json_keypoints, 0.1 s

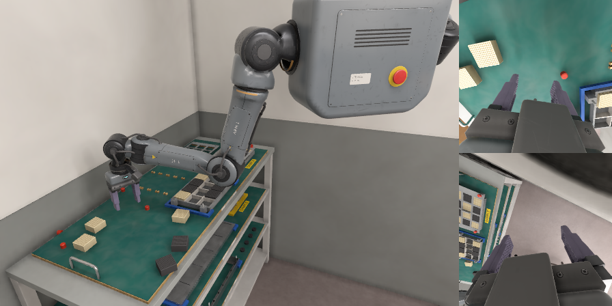R 560 -173 399, 0 0 -100, 0 -100 0, 94. L 207 661 80, 1 1 -100, 51 -86 -1, 63. Base. Camera -725 455 656, 90 -15 -41, -18 -98 -3
{"right": {"points": [559.7, -173.2, 519.2, 559.7, -116.1, 399.3, 559.7, -230.1, 399.1]}, "left": {"points": [206.2, 659.6, 199.9, 228.4, 625.3, 79.7, 186.3, 697.1, 80.2]}, "base": [0.0, 0.0, 0.000]}

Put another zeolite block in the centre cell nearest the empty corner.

{"right": {"points": [559.9, -173.0, 519.1, 559.8, -116.0, 399.1, 559.9, -230.0, 399.0]}, "left": {"points": [192.3, 705.8, 199.9, 219.4, 675.1, 79.7, 167.1, 739.9, 80.2]}, "base": [0.0, 0.0, 0.001]}
